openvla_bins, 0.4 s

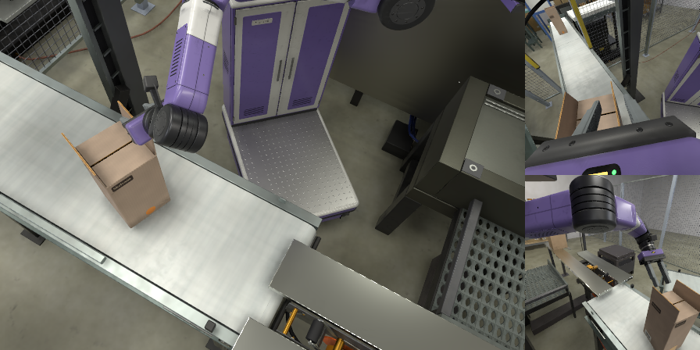R -287 -136 902, -55 -21 81, 74 -57 36, 50. Camera 1158, 8 -46 -88

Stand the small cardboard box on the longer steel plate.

124 129 137 128 128 128 115
